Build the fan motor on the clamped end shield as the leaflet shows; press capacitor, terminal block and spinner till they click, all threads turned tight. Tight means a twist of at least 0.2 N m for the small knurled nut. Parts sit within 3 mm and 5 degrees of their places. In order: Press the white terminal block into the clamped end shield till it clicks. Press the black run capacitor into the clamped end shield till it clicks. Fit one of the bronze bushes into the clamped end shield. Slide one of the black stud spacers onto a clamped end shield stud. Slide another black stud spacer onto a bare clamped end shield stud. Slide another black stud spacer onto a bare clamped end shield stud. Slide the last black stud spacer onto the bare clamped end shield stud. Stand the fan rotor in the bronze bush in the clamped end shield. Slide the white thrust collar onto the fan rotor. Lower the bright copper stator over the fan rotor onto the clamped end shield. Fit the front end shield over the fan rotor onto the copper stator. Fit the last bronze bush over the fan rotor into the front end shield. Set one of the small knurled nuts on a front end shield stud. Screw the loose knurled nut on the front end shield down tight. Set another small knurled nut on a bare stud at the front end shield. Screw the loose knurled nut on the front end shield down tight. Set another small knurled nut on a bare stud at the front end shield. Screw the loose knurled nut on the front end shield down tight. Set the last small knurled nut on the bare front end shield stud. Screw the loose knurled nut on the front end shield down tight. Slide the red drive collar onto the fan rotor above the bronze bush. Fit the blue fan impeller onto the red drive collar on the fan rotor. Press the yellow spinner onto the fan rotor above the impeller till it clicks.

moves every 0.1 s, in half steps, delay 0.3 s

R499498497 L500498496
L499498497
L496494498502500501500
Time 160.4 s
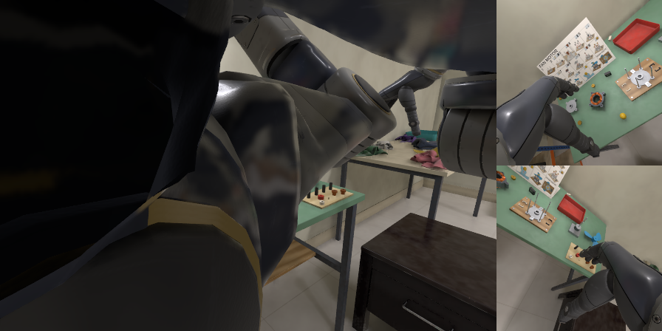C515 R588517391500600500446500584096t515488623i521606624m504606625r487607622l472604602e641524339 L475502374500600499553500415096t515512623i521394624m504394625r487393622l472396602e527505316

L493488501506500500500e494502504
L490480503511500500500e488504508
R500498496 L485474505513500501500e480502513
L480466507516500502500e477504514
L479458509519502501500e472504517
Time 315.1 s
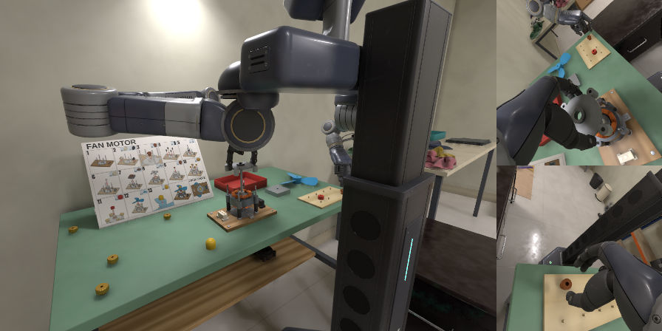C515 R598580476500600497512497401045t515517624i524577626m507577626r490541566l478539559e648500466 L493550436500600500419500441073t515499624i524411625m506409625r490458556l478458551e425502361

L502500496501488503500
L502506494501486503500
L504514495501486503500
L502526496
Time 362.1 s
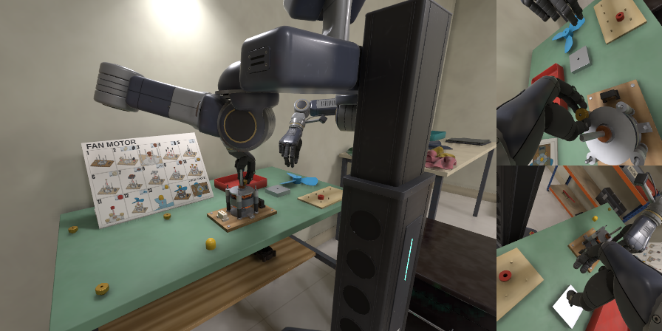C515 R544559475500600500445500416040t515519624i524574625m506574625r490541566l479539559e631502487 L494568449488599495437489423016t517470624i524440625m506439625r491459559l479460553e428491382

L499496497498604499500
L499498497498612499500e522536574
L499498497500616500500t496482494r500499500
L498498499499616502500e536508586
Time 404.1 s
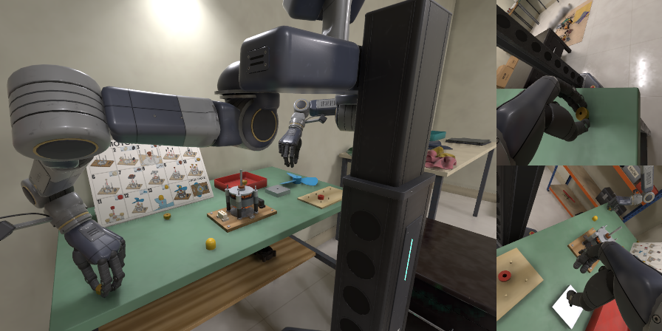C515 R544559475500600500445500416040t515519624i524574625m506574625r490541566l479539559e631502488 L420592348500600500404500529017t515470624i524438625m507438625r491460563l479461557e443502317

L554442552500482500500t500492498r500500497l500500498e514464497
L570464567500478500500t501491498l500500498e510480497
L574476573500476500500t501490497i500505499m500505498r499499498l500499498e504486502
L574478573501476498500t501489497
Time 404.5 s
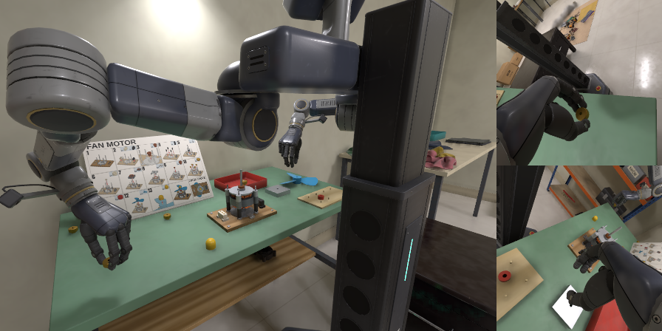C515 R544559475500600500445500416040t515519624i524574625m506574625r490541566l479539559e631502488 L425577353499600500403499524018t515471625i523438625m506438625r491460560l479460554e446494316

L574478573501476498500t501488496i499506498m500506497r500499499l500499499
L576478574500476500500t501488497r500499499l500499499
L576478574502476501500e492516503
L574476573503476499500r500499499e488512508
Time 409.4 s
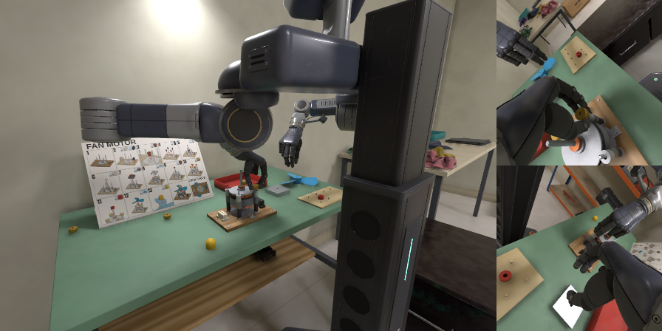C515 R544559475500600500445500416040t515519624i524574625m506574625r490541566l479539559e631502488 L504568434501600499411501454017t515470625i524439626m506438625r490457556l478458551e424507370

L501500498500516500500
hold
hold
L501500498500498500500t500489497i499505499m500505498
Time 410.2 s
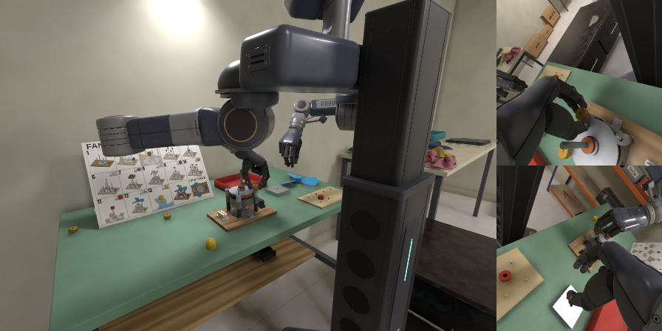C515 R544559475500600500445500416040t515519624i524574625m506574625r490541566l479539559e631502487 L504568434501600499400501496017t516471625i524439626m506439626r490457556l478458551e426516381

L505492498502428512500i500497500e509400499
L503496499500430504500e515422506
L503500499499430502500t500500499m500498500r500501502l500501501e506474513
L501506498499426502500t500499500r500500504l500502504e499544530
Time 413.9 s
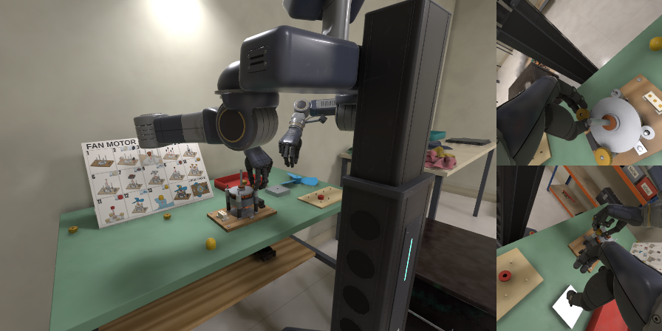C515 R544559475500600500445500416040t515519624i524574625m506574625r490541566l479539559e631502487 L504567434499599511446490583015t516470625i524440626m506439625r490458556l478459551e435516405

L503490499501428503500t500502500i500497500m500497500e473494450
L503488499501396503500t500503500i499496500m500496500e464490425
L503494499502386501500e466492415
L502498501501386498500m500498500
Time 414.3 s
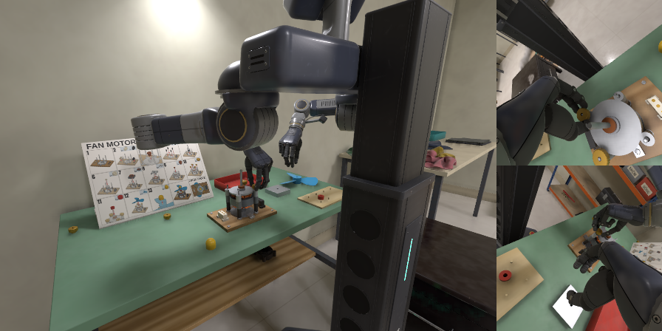C515 R544559475500600500445500416040t515519624i524574625m506574625r490541566l479539559e631502487 L505567434497599511433490574019t516473625i525438626m506438625r490458556l478459551e434517403

L500500500501388498500t499499500i500498500r500500503l500500503e479472424
L500500500500394500500r500501504l501501503
L501498498500408500500r500501507l501501506
L503498499503416499500l501500503
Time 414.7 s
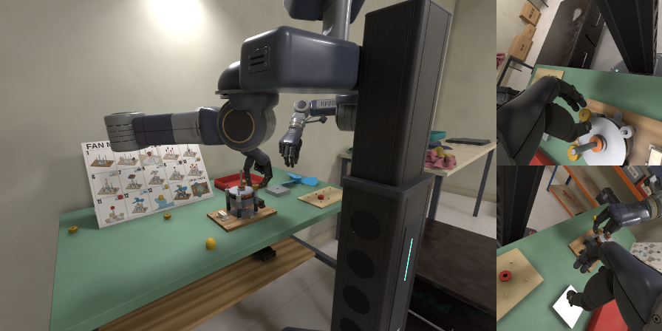C515 R544559475500600500445500416040t515519624i524574625m506574625r490541566l479539559e631502487 L505566434489599505401489498025t516475625i524435626m506434626r490458556l478459551e427515387

L500502500503418499500t500499500m501499500r500500504l500500503e499504497
L500506500500416500500r500500502l500500502e504574523
L499510502500412500500r500500502e517616548
L499508502501434498500l500500501e518592540
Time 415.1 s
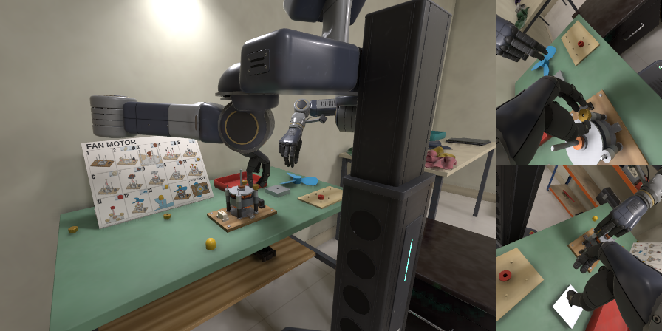C515 R544559475500600500445500416040t515519624i524574625m506574625r490541566l479539559e631503487 L505566434488599497425489434025t515474625i524434626m506434626r490459563l479460557e425505378

Ll500500501e510540517
L501500498499494502500t499499499
hold
Lt500498499l501501501
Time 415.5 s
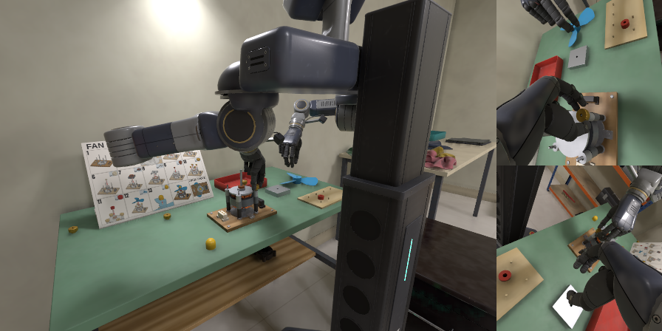C515 R544559475500600500445500416040t515519624i524574625m506574625r490541566l479539559e631502488 L505568435493599492468490406025t515474625i524434626m507433626r490459565l478460558e427523384

Li500504500m500502500
L499498497500502500500t500499500i500507500m500506500
L499498497500504500500i500507499
L501500498500506500500t500500501i500507499m500506499
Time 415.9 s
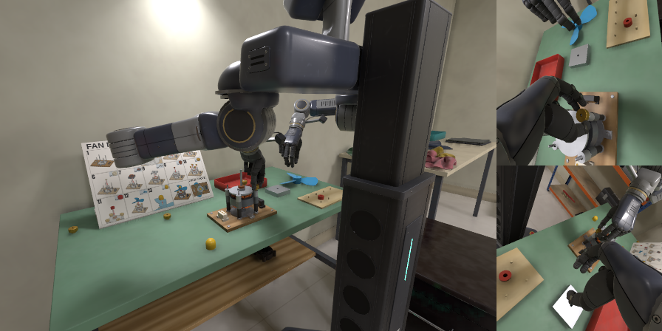C515 R544559475500600500445500416040t515519624i524574625m506574625r490541566l479539559e631502487 L505568435492599492469489406025t515474624i524434626m507433626r490459566l479461560e428524385

L501500498500506500500t500498500i499503499m500502499
L502500496500506500500t501489497i499505498m499504498r500500499l500500498
L500500496500506500500t501481494i498508497m499506497r500500497l500500497
L500500496500532500500t502479493i498510496m499508496l501500497e493478475
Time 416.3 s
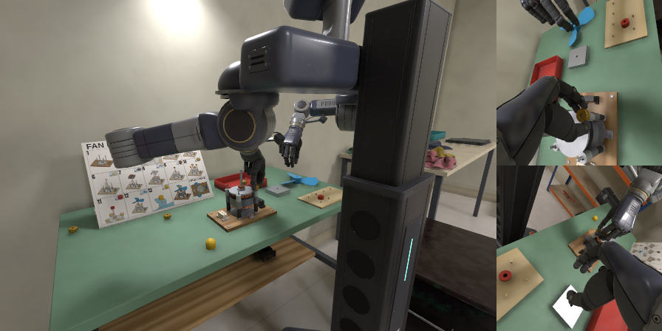C515 R544559475500600500445500416040t515519624i524574625m506574625r490541566l479539559e631502488 L505568435491599492466489407020t515474625i524441626m507439626r490460566l479461560e428524385

L502500496499566502500t501481494m500509496r500500497l501499497
L502498496502586501500t501481494i498511496r500500497
L500498496501592498500i498511497l500500498
L500498496500592500500r500500497l500500498
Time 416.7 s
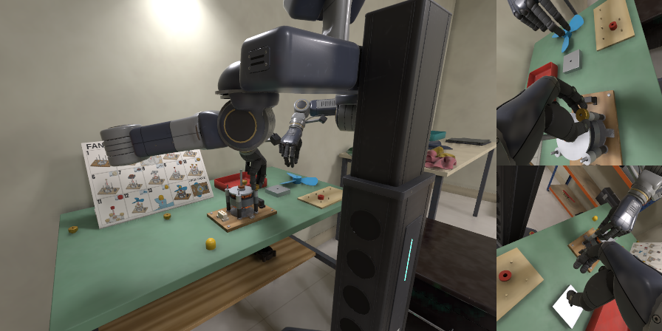C515 R544559475500600500445500416040t515519624i524574625m506574625r490541566l479539559e631502487 L505568434490599493449489415016t516471624i524440625m506439625r490460563l479461557e427522382

L500500496500598500500
L500500496500606500500t500481494r500499497l500499498
L499500497500610500500
L497500497500614500500e525500581
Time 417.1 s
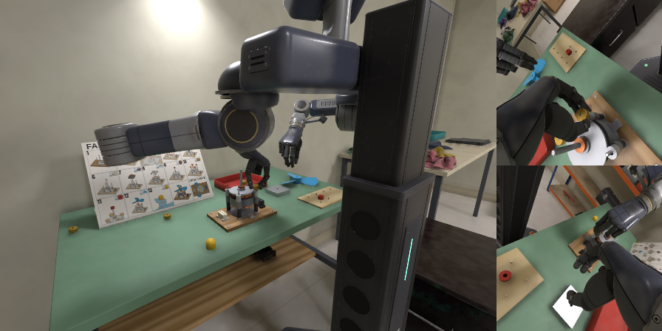C515 R544559475500600500445500416040t515519624i524574625m506574625r490541566l479539559e631502488 L505568434488599501407489466016t516471624i524441626m507439625r490460560l479460554e426521379

L497500497500616500500r499499498l500499499e532480591
L498500499499616502500e536472592
L498498499499586502500
L500498500500540500500
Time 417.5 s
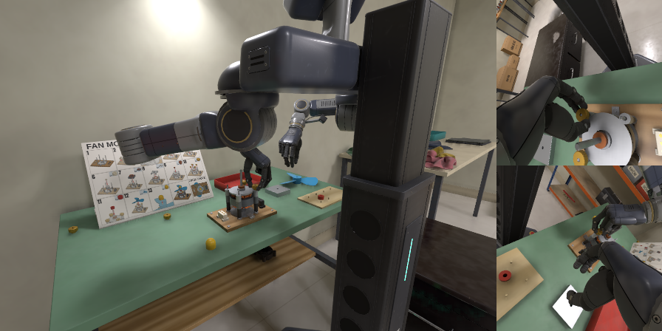C515 R544559475500600500445500416040t515519624i524574625m506574625r490541566l479539559e631502488 L505568434494599510412490547016t516471624i524441626m507439625r490459557l479460552e430524392

L500500500502510501500
hold
Lt499482494r500499500l500499499
Lt499491498i499505499m500504499
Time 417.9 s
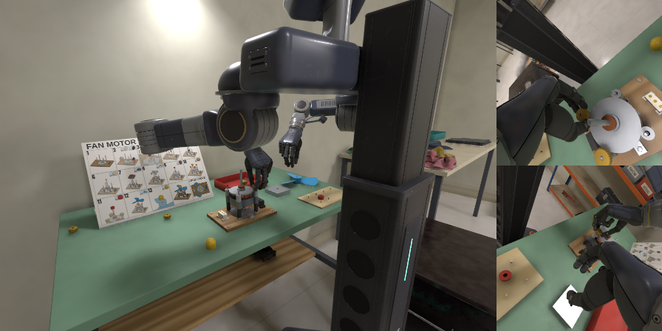C515 R544559475500600500445500416040t515519624i524574625m506574625r490541566l479539559e631502487 L504568434500599511446490583016t516471624i524441626m507439625r490458556l478459552e435520405

L502498501502496501500t500501500i500499500m500499500r500501500l500500501
L502494501502464501500t500502500i500498500m500498500r500501500l500501501e487494478
L503490499500418500500t500503500i500497500m500498500
L503490499500392500500t500503500m500498500e465502421
L503494499500384500500t500501500e467494416
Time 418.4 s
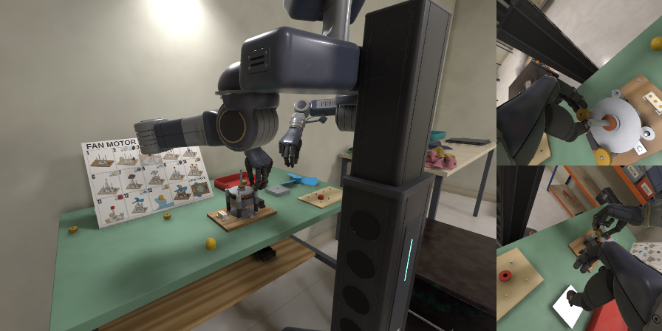C515 R544559475500600500445500416040t515519624i524574625m506574625r490541566l479539559e631502487 L505567434499599512442490581019t516473624i524439626m507438626r490458556l478458551e435520405

L502498501500386500500t500499500
L502500501503390499500i500497499m500499499r500500501l501500501e480484427
L502498501503396499500i500496499r500501502l501501502
L501498498501404498500m500499500e493466465
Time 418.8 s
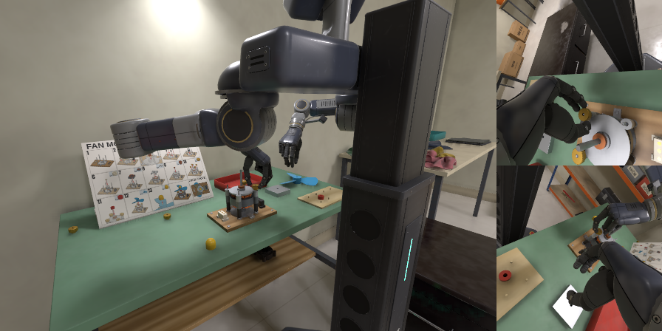C515 R544559475500600500445500416040t515519624i524574625m506574625r490541566l479539559e631502487 L505566434490599506402489514024t516475624i524437626m507435626r490459556l478459552e428519390

L501500498501410498500i500499500r500502503l501501504e499496487
L500504500500408500500t499499500r500500506e508564512
L499508502500404500500r500500505l500501504e526620537
L499508502501420498500l500501503e537612543
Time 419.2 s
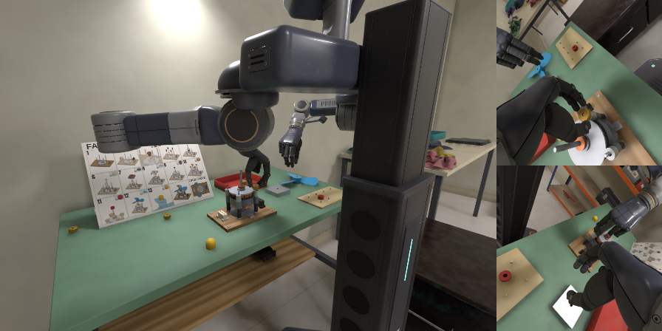C515 R544559475500600500445500416040t515519624i524574625m506574625r490541566l479539559e631502487 L504566434488599498419489442025t516474624i524433625m507434625r490460559l478460554e425514378

L500504500501458498500r500500502l500500502e524558525
L501500498499488502500r500500502
hold
Lt501498500
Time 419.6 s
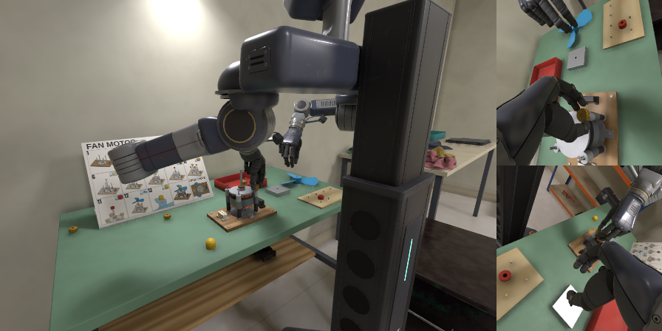C515 R544559475500600500445500416040t515519624i524574625m506574625r490541566l479539559e631502488 L505568435492599492467490406025t514474624i524433625m507434625r490460564l478461558e429532383

Lt501499500i500505500m499505500l501500501
L501500498500504500500
L501500498500506500500i500506500m500505500
L501500498500506500500i500506500m500505500
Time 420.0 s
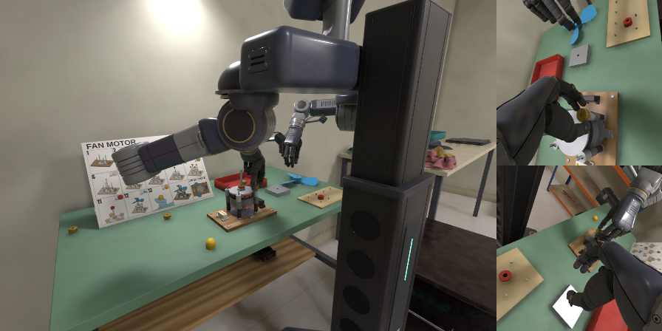C515 R544559475500600500445500416040t515519624i524574625m506574625r490541566l479539559e631502487 L504567435492599491469489406025t515474625i524433625m507434625r490460566l478461559e430534385

L501500498500504500500i500506500m500502500
L502500496500504500500t500494499i499502499m500501499
L502500496500524500500t501486497i498504498m500504498r500499498l500500498e488474482
L502502494500560500500t502479494i498508496m500508496r500500497e468418461
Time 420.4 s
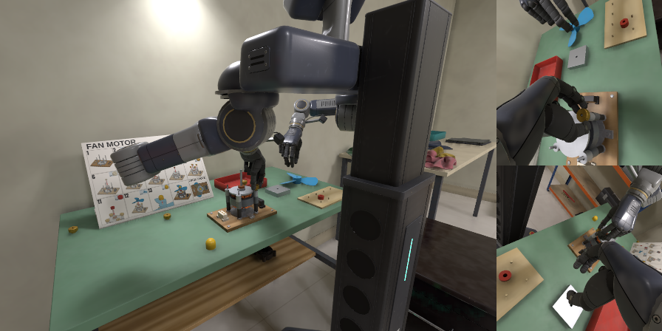C515 R544559475500600500445500416040t515519624i524574625m506574625r490541566l479539559e631502487 L505568435491599492465489407020t515475625i524440626m506440626r490460566l479461560e430534384

L503500493500586500500t502478493i498509496m500509496r500500497l500500497e468378463
L500500494500590500500i499511496m499509496r500500497e484408481
L502500494500588500500m499510496r500500497l501500498
L500500496500592500500r500500497l501499498
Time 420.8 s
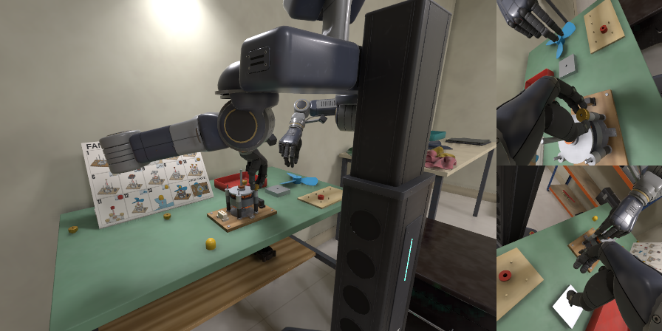C515 R544559475500600500445500416040t515519624i524574625m506574625r490541566l479539559e631502487 L505568435489599495439489422017t515472624i524440625m506440625r490460564l479460558e427526380

L500500496500602500500t501480494r500500497l501499498
L500500496500610500500m500509496l500500498e516518562
L498500495500614500500i497512496r500499497l500500498
L497500497500614500500e531504584
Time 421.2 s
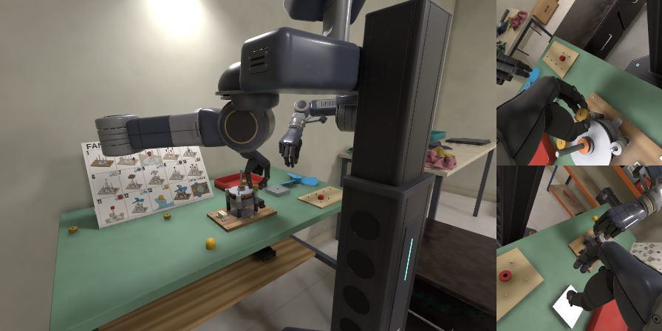C515 R544559475500600500445500416040t515519624i524574625m506574625r490541566l479539559e631502487 L505568434488599503403489479016t516471624i525440625m506441625r490460560l479460555e426516380

L497500497500614500500l500499498
L497500497500598500500e536492575
L498500499500552500500r499499499
L500500500501514503500
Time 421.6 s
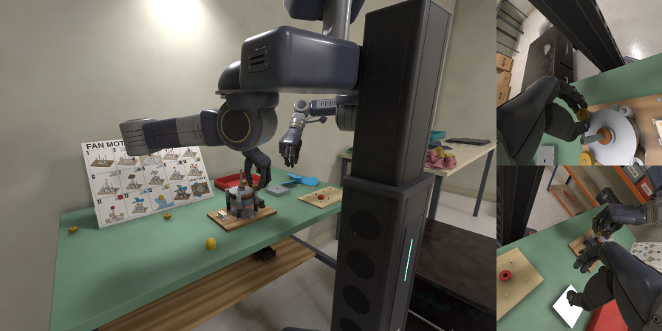C515 R544559475500600500445500416040t515519624i524574625m506574625r490541566l479539559e631502488 L505568434495599511421490560016t516471624i524439625m506441625r490459557l479460553e430519396

hold
L501500498502500501500t500480494r500498499l500499499
Lt500488497i498507498m500505498r500499499
L500500500500496500500t500498500i500501500m500501500r500501500l500501500
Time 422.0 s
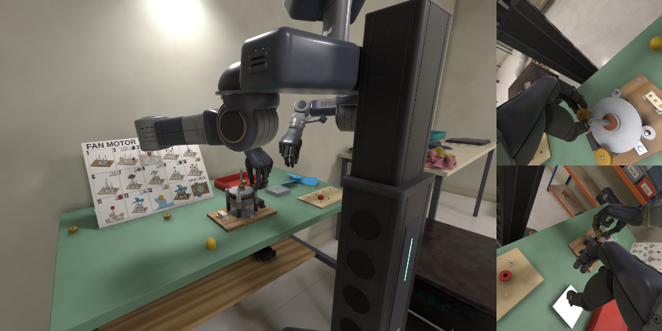C515 R544559475500600500445500416040t515519624i524574625m506574625r490541566l479539559e631502487 L505568434499599511446490583016t516471624i524440625m506441625r490458557l478459552e435518405

L500498500500476500500t500501500i500499500m500499500r500501501l500501501
L501492498502434501500t500502500i500498500m500498500e475502451
L503488499502398501500t500503499i500497499m500497499e463500422
L503492499500384500500e464492414
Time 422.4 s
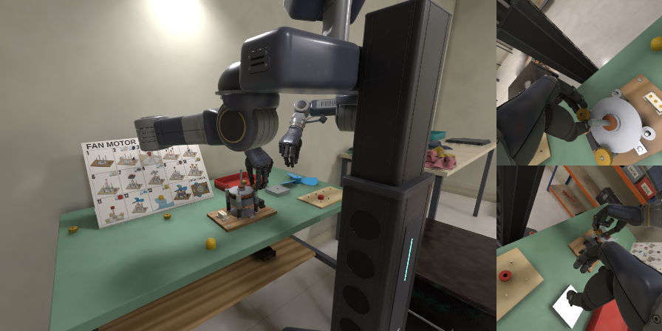C515 R544559475500600500445500416040t515519624i524574625m506574625r490541566l479539559e631502487 L505568434499599511443490582018t516473625i524439626m506440625r490458556l478459551e435518405

L501498498501384498500t500501500e472488415
L500498500501388498500t500498500i500498500m500497500r500500502l501500501
L502498501501394498500l501501504
Re499500502 L503500499501404498500i499499500r500501506l501501503e490462461
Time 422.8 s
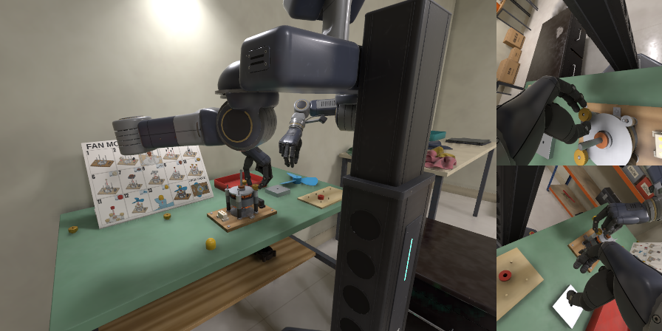C515 R544559475500600500445500416040t515519624i524574625m506574625r490541566l479539559e631502487 L505566434490599507403489521024t516475624i524435625m506437625r490458557l478459552e429518392

Re497498501 L503500499500410500500t499499500r500500504l501503503e497472481
L501502498500412500500r500500504l501502503e502534501
L500506500502408501500r500500502e514600525
L499508502503408499500r500500502e531622545
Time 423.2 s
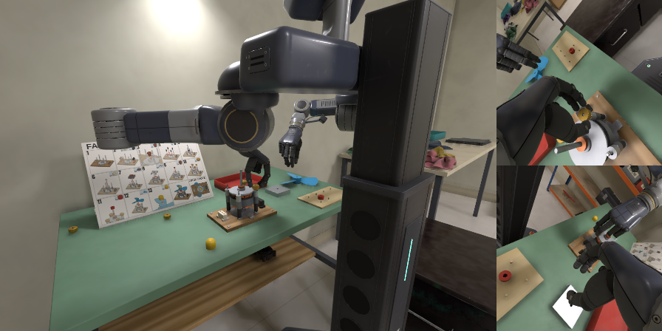C515 R544559475500600500445500416040t515519624i524574625m506574625r490541566l479539559e631502487 L504566434488599498416489447024t516473624i524434625m506434625r490459561l479460555e425512379

L499504502503440499500r500500502l500499501e527584535
hold
Lr500501501l500499501
hold
